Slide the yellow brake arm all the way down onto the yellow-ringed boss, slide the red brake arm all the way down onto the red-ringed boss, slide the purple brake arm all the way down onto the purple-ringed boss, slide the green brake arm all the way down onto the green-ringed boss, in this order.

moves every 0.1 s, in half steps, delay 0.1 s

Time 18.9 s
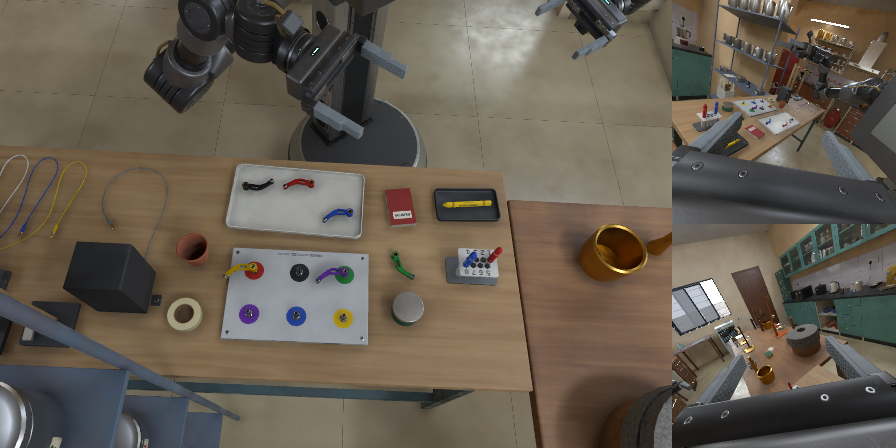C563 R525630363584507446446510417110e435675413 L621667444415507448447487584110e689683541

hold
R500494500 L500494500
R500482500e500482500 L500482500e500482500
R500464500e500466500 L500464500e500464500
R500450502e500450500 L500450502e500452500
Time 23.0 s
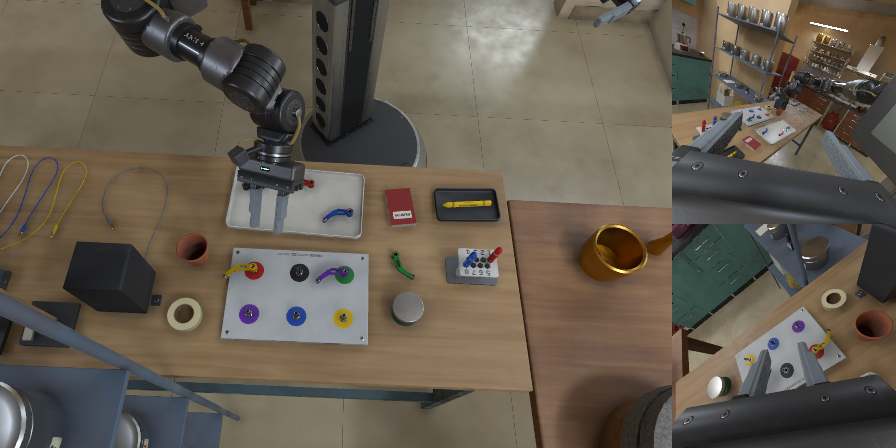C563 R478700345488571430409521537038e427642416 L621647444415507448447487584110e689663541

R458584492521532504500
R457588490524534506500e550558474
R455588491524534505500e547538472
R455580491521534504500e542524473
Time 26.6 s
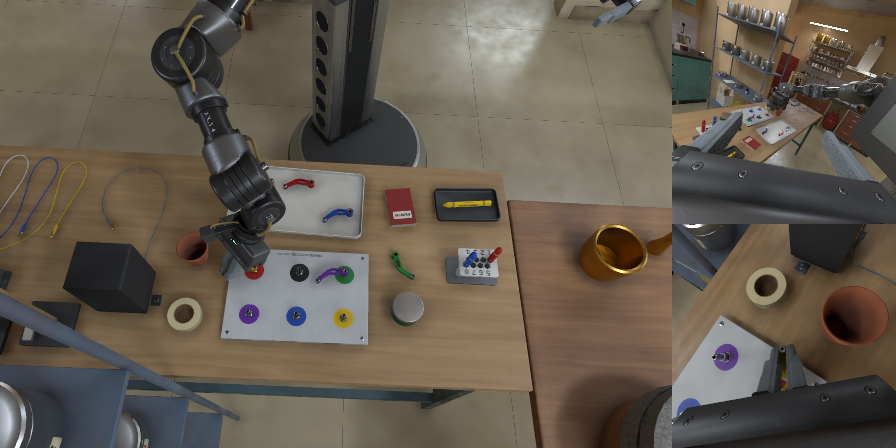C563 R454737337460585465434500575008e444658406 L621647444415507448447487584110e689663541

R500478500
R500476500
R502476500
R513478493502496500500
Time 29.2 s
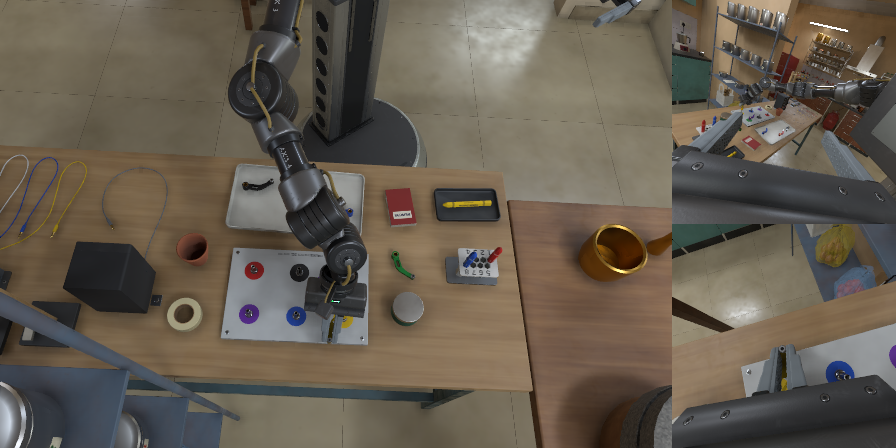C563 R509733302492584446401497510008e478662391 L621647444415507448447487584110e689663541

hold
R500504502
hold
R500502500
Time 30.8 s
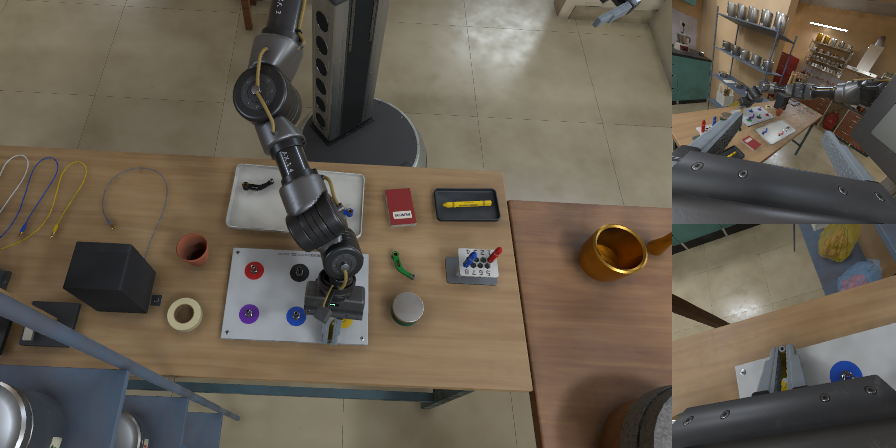C563 R509739303494584447400499509008e480664392 L621647444415507448447487584110e689663541

hold
hold
R500502500500500502519
hold
hold
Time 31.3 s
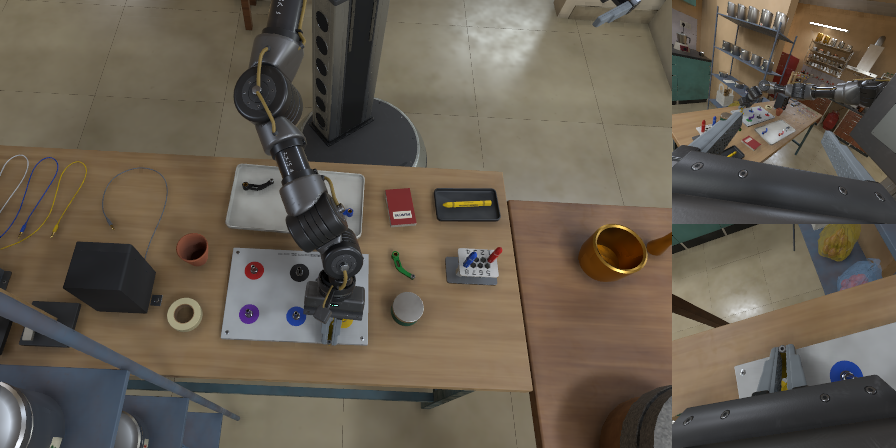C563 R509739303494584447400499510011e480664391 L621647444415507448447487584110e689663541

hold
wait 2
R501494504
R502488508
R498474519500504500511
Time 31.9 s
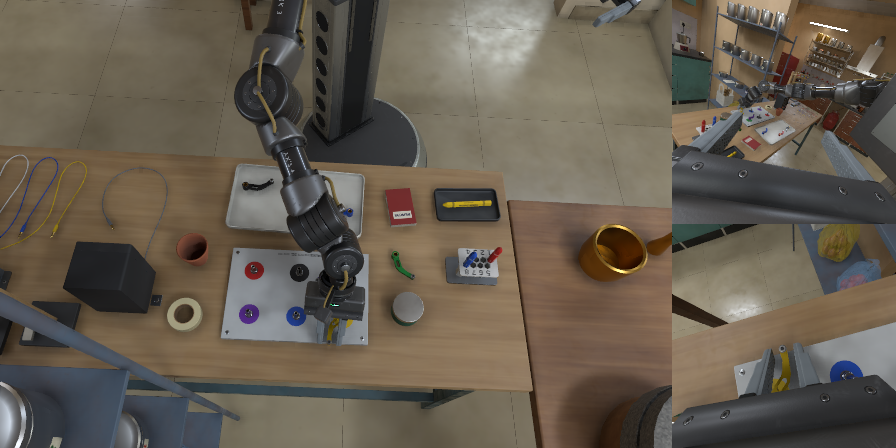C563 R509739303493584447400498509027e480664392 L621647444415507448447487584110e689663541

R496460531500508498500
R490456553502514498500
R485464576502522498500
R478476594502528500500
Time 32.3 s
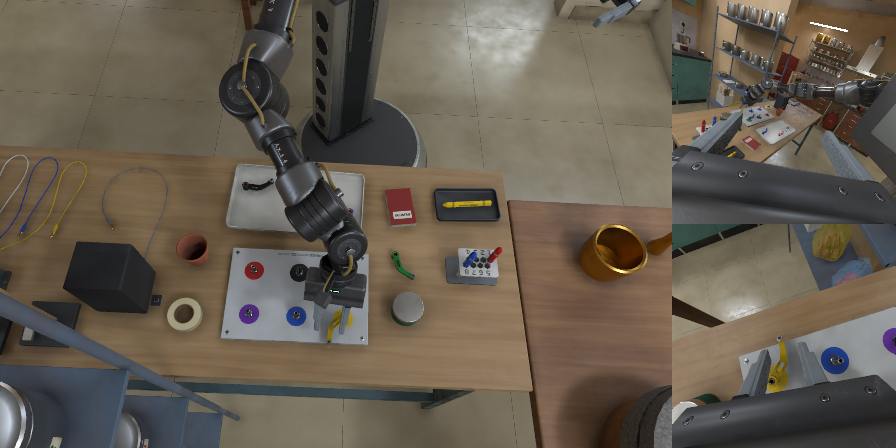C563 R509732309491584447401499515038e473662393 L621647444415507448447487584110e689663541

R474490607502532500500
R473496601504530499500
R480500582502524500500e487502507
R485498566502520500500e492476491
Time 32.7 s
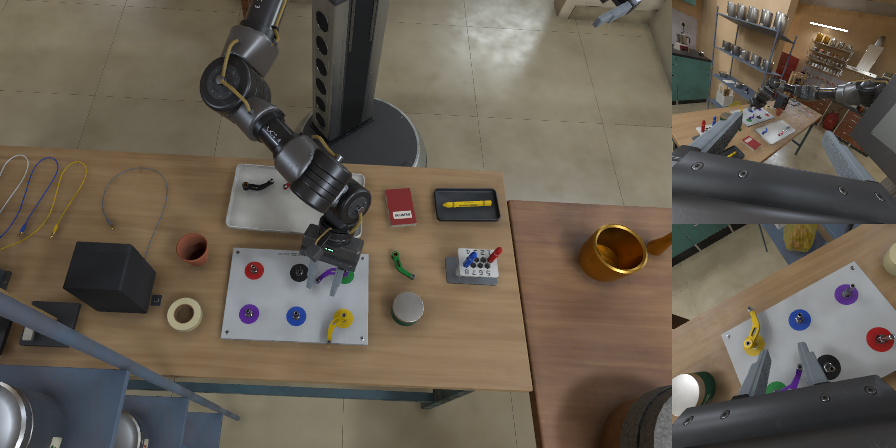C563 R504729329482585450406500534038e465665397 L621647444415507448447487584110e689663541

R488500562502518500500e493440475
R486500564504518499500e498420468
R481502567504520499500e504418469
R479502569504520499500e511424471
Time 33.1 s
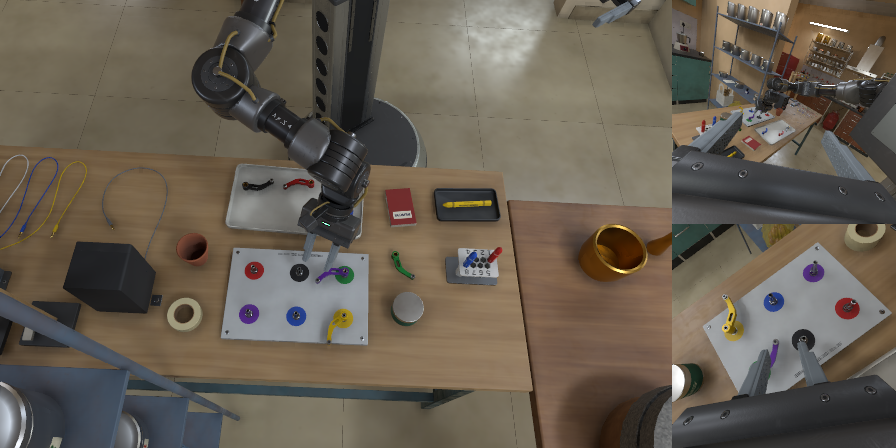C563 R502729342477585453411501545038e463655394 L621647444415507448447487584110e689663541

R478500576502522500500e521426471
R478500584502524500500e531432473
R478500594504528499500e540436474
R474500603504530499500e546440475
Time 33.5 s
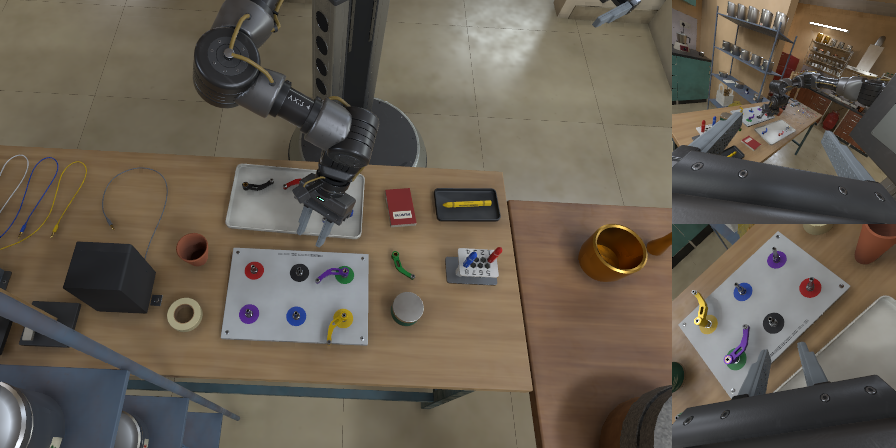C563 R498729357471586457418501558038e466641388 L621647444415507448447487584110e689663541

R471498612504532501500e554450475
R470500616504534501500e565464479
R473502611502534500500e566480483
R475510599502530500500e562490486
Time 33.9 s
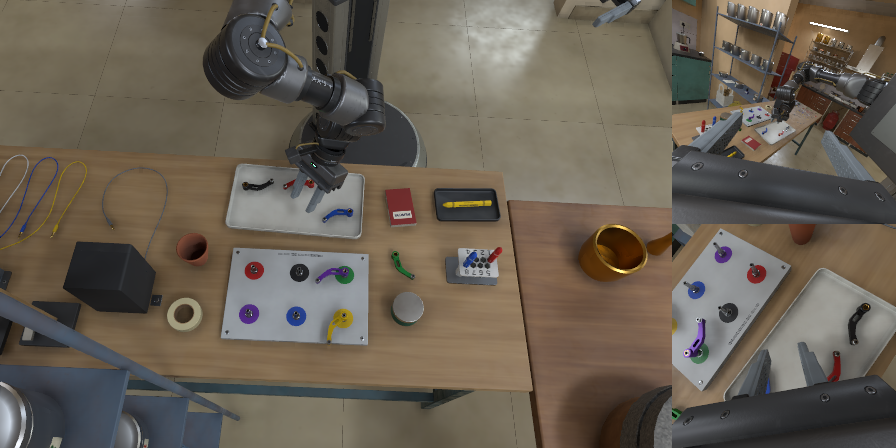C563 R493729379464587466432501573038e476631384 L621647444415507448447487584110e689663541

R480518582502526502500e557506489
R485522556502520502500
R492518532502512502500
R496510513502506500500
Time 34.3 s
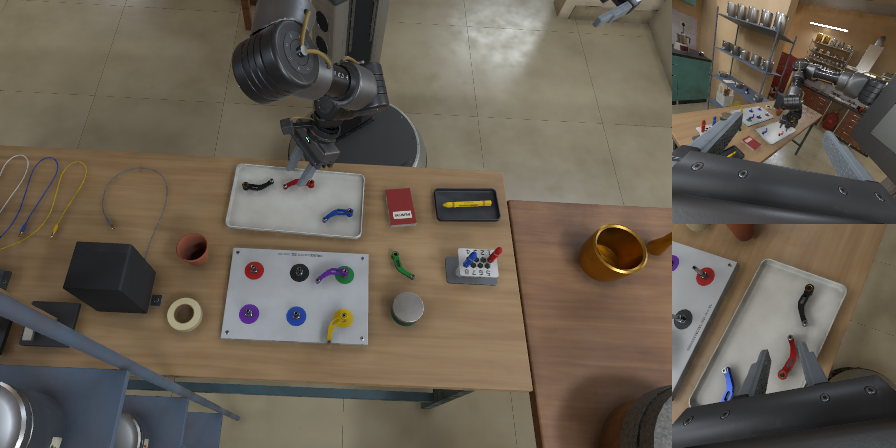C563 R488732395459587473446500584038e486632382 L621647444415507448447487584110e689663541

R499504504
hold
hold
hold
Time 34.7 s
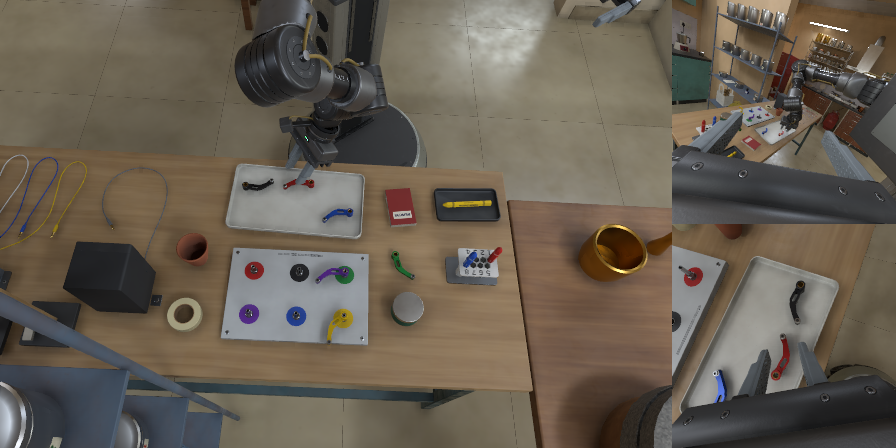C563 R488734397458587475448500586038e487633382 L621647444415507448447487584110e689663541

R498506498500500500489
R495514497
R491524496
R486528493
R486530493
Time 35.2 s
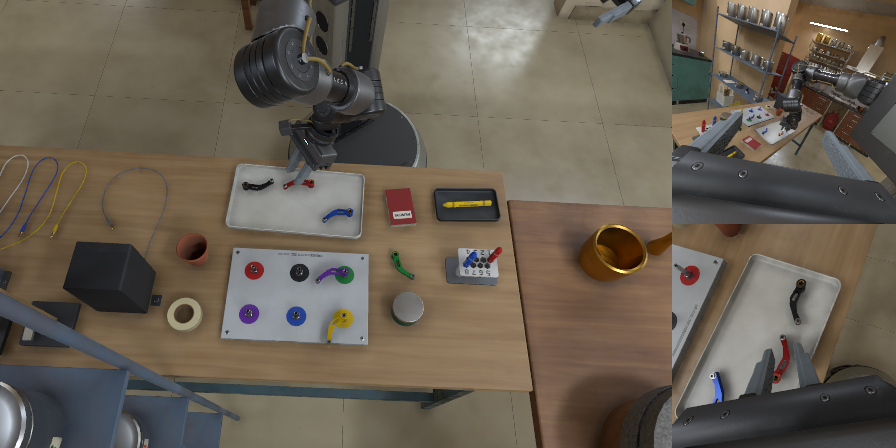C563 R487736397458587475448500586027e486635382 L621647444415507448447487584110e689663541

R486528493
R491520494
R493512497
hold
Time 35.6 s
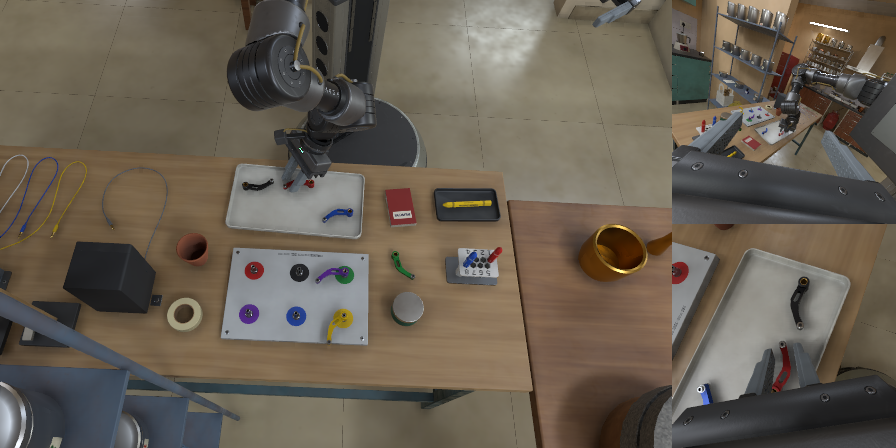C563 R484742395458587475448500586027e483638383 L621647444415507448447487584110e689663541

R500502500
hold
R500500500500500500473
hold
hold
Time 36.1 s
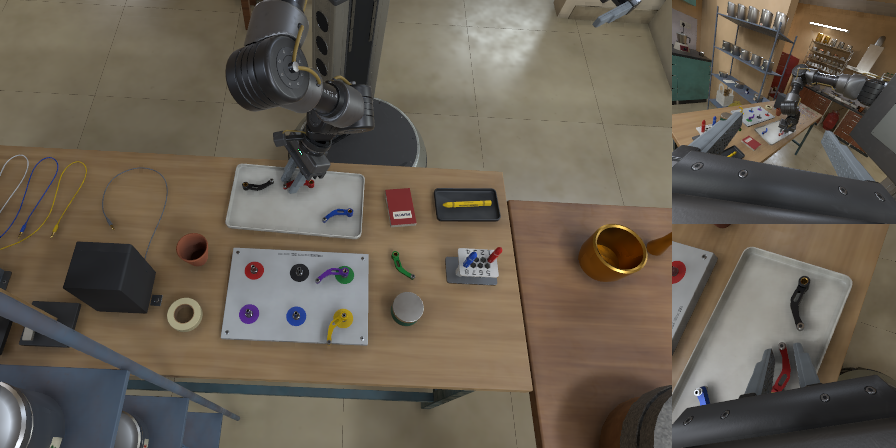C563 R484742395458587475448500586024e482639383 L621647444415507448447487584110e689663541

hold
hold
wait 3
R500490500
R500480500
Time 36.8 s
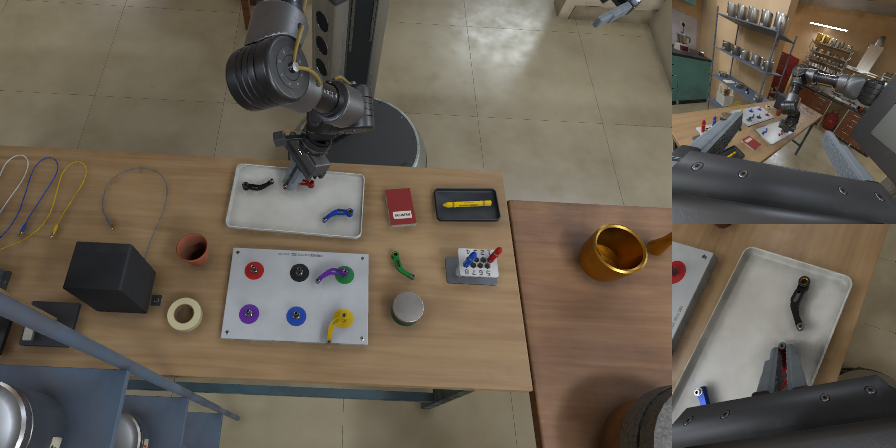C563 R484742395458587475448500586008e482639383 L621647444415507448447487584110e689663541

R497460496
R493444487500496502500
R486440468500492502500e460444502
R475450446500488502500
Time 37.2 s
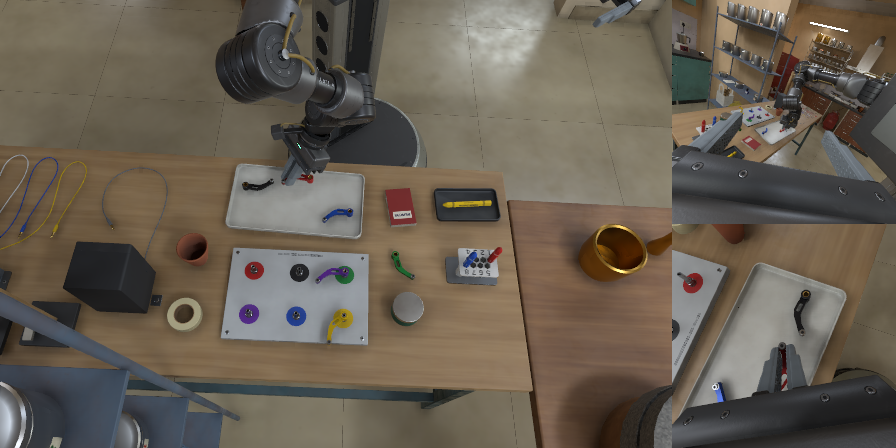C563 R483734393458587474447500585008e479634383 L621647444415507448447487584110e689663541

R462470424500484502500
R455488407500482502500
R451496396498482500500
R452498393498482500500e409510543
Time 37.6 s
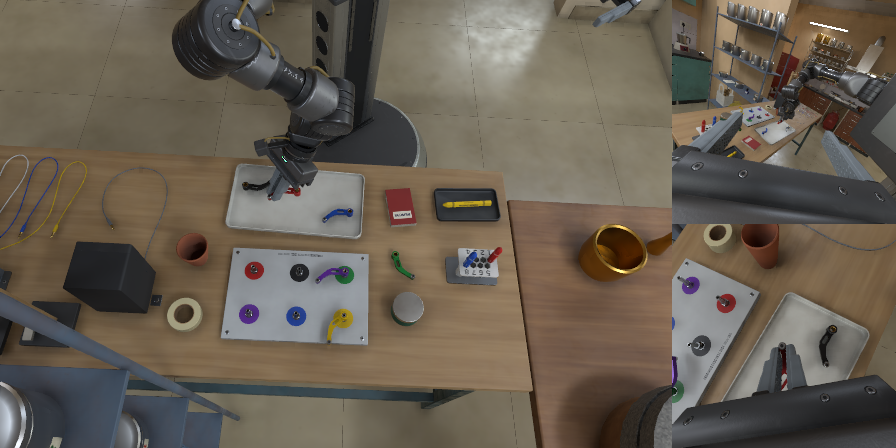C563 R476728377460587471438498578008e464626387 L621647444415507448447487584110e689663541

R453498395498480500500e421518544
R449498398500480502500e436518537
R451498396498482502500e458514527
R453500395498482500500e469512520
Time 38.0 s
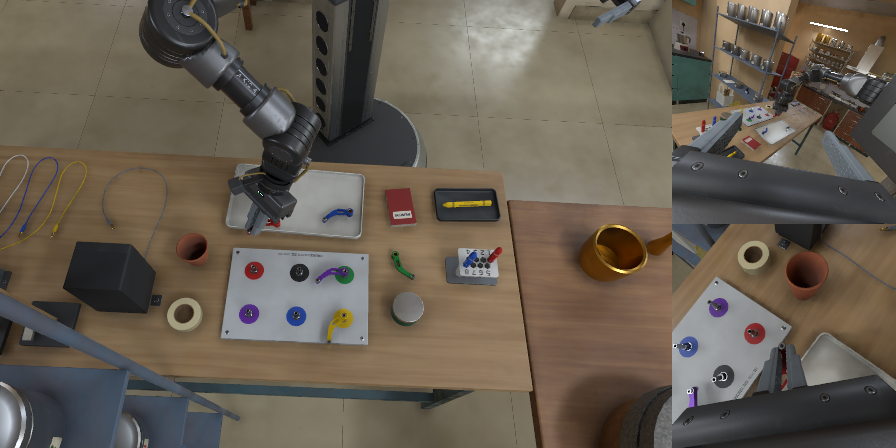C563 R466728356464587466428497570008e449628395 L621647444415507448447487584110e689663541

R456504403498482500500
R463510418500484500500
R474514442498490500500
R487518464498494500500
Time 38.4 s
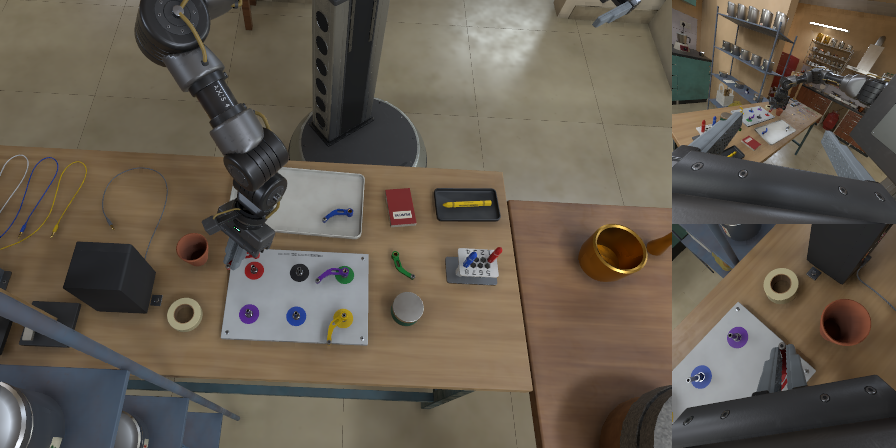C563 R457729338467587463421497562008e446630397 L621647444415507448447487584110e689663541

R495516485
R499510496500498500500
hold
R500502502
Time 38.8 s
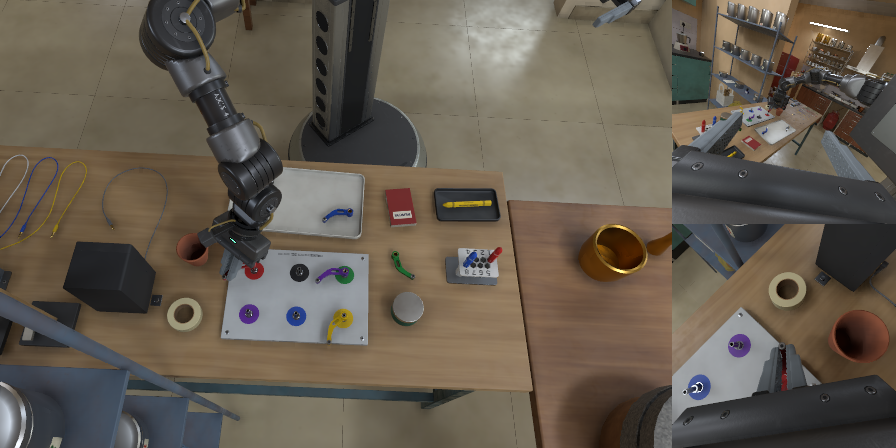C563 R456732335468586461420497560008e447631396 L621647444415507448447487584110e689663541

hold
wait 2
R502502500
R502506500
R502508500500500498500
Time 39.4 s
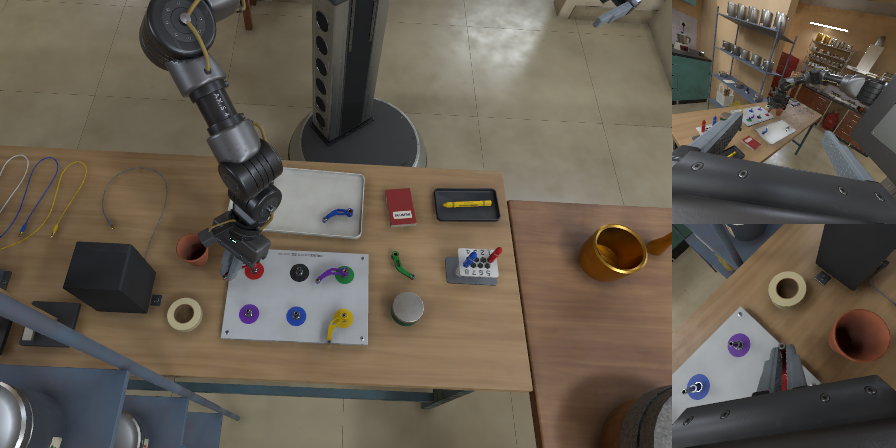C563 R456732335468586461420497560008e448631396 L621647444415507448447487584110e689663541

hold
R500502500
R500502500
hold
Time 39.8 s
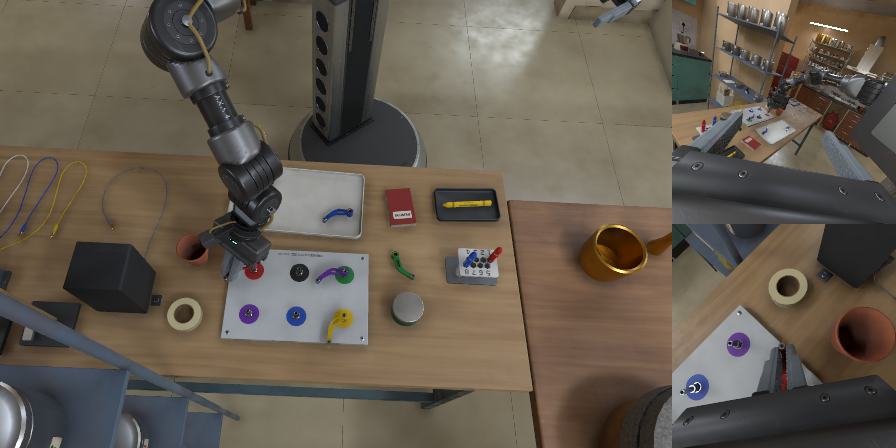C563 R457734334468587461420498560008e448632396 L621647444415507448447487584110e689663541

R500502500
hold
R500504500
R500508500
R502512500
R502510500
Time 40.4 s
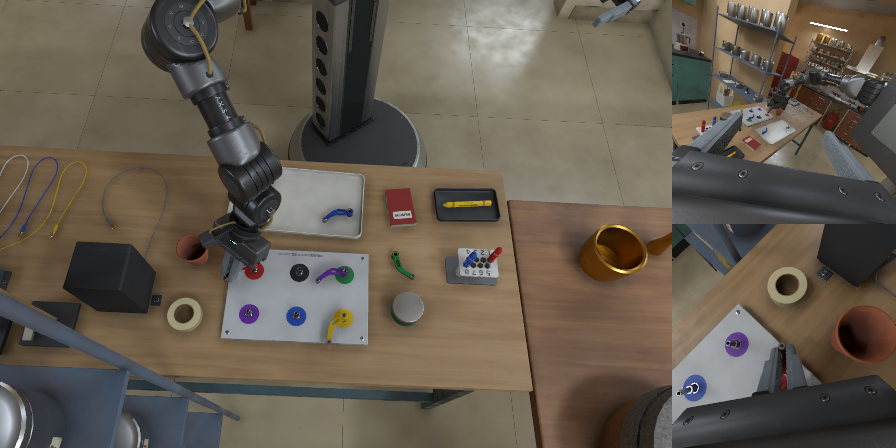C563 R456735335468587461420498560008e448632396 L621647444415507448447487584110e689663541

R502510500500500498500
R502512500
R502512500
R502508500
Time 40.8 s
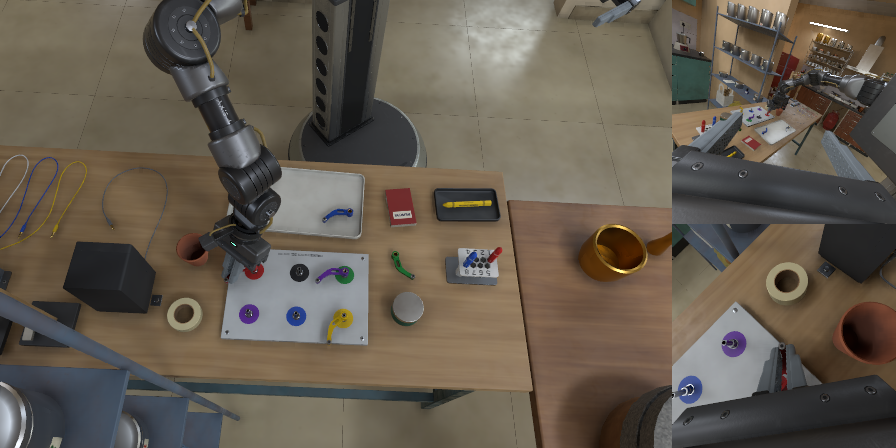C563 R456737335469587461420498560008e449633396 L621647444415507448447487584110e689663541

hold
hold
R502502500500500500519
hold
hold
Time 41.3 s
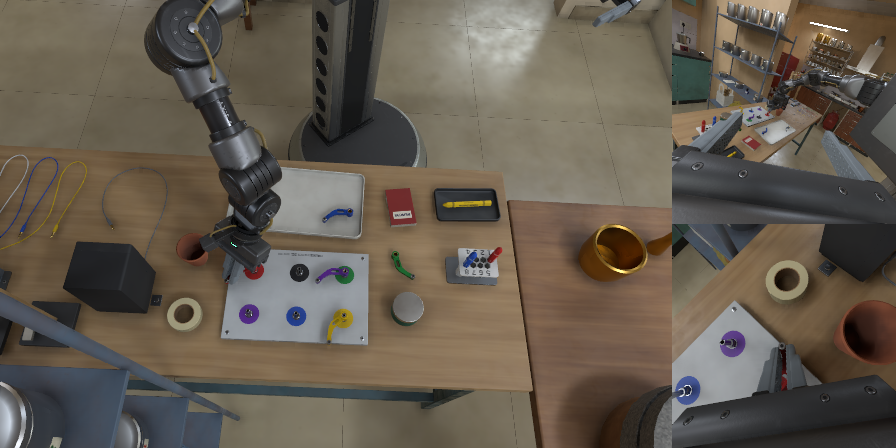C563 R456738335469587461420498560012e449634395 L621647444415507448447487584110e689663541

R498500500500500500500
R498498502
R501490504
R509480506500500500511
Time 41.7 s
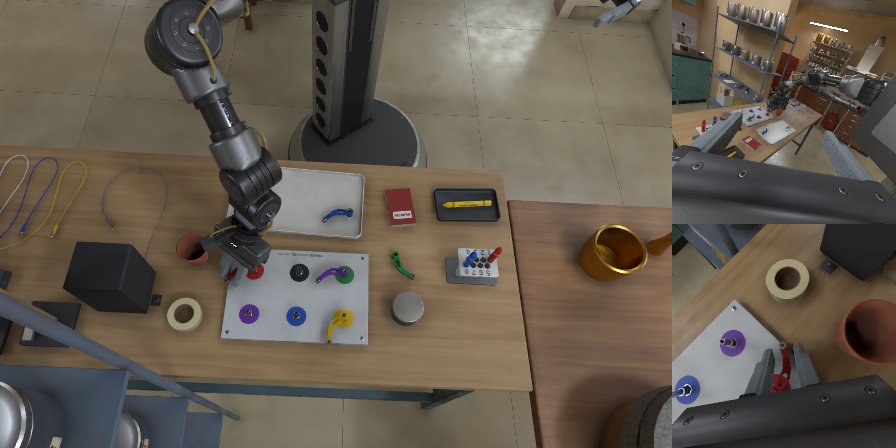C563 R457738335469587461420498560027e449634395 L621647444415507448447487584110e689663541

R524468509500502500500
R541460512500506500500
R567464509498510500500
R591476506498512500500
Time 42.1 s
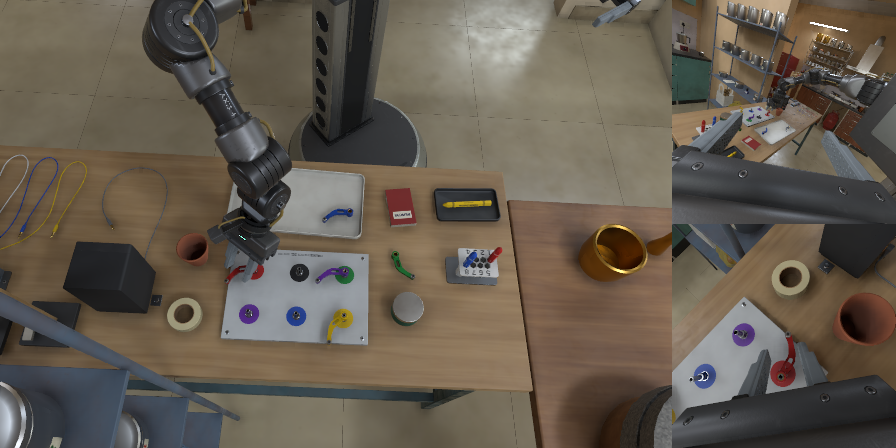C563 R462732337469587462421499562038e449632395 L621647444415507448447487584110e689663541

R607490505498512502500
R613496504498514502500e605504453
R615500504498514502500
R615498504496514503500
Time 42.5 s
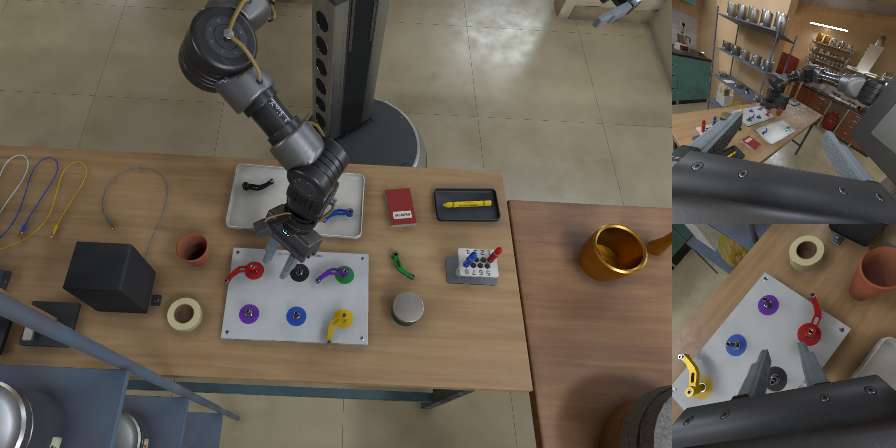C563 R484729338465586463427499569038e463632388 L621647444415507448447487584110e689663541

R607502505498512502500
R593504504498512500500
R566504503498508500500
R542504504498506500500
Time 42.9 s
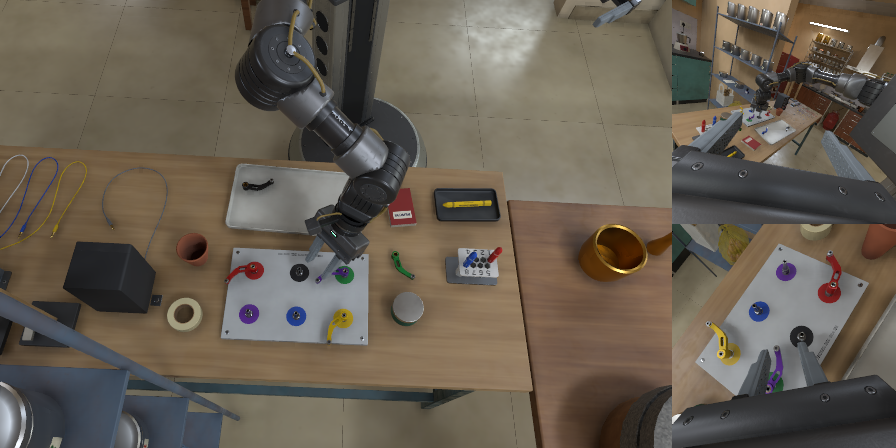C563 R504730338461585465433500575038e485635382 L621647444415507448447487584110e689663541

R518502500
hold
R500500500
hold
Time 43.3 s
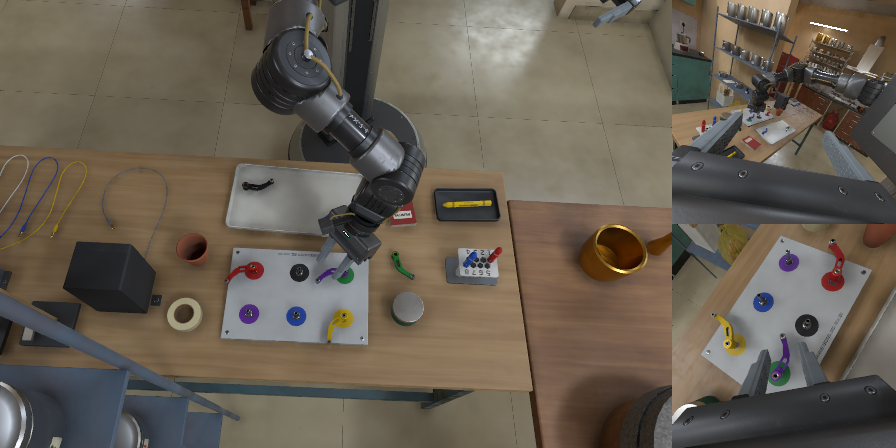C563 R508730339460585465435500576038e491636382 L621647444415507448447487584110e689663541

hold
R496506499500500500489
R493512495
R488522490500498500500
R487528486
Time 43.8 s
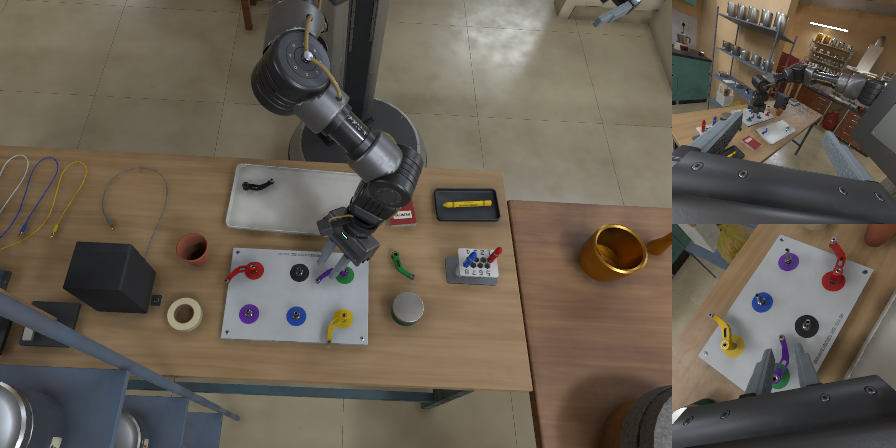C563 R507732338460585465435500576027e491637382 L621647444415507448447487584110e689663541

R483530487
R488528490
R490520492
R495514495
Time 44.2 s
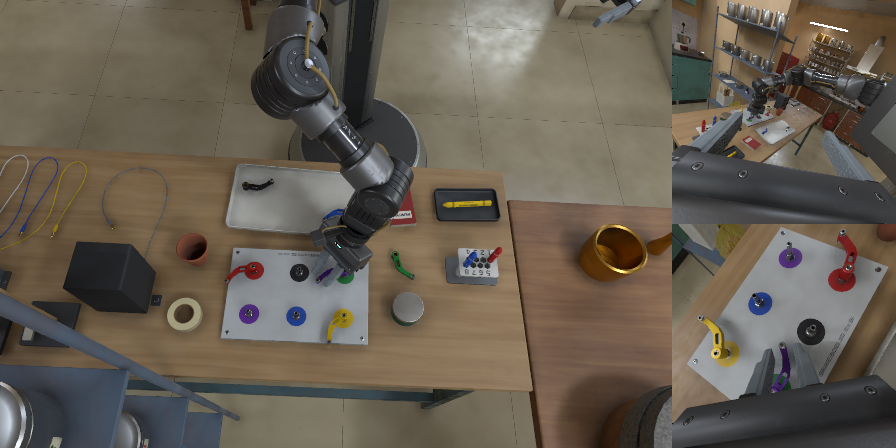C563 R504738335460585465434500575027e491640382 L621647444415507448447487584110e689663541

hold
hold
hold
R498498500500500500473
hold
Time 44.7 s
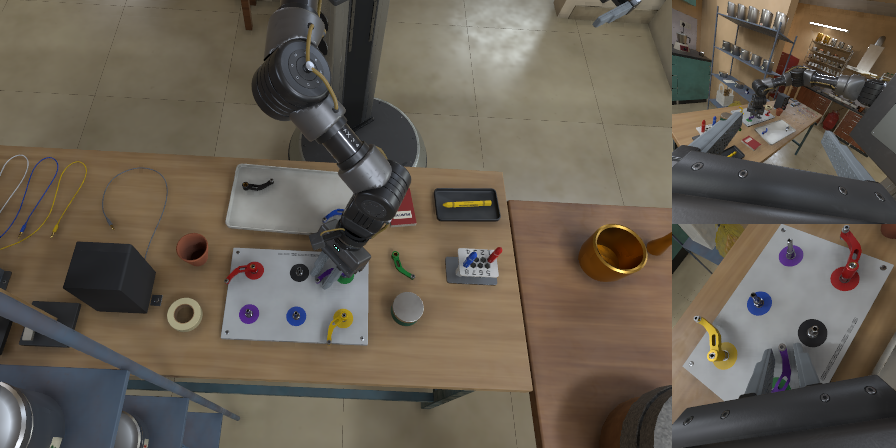C563 R504739335460585465434500575027e491641383 L621647444415507448447487584110e689663541

hold
hold
hold
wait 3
R500498500
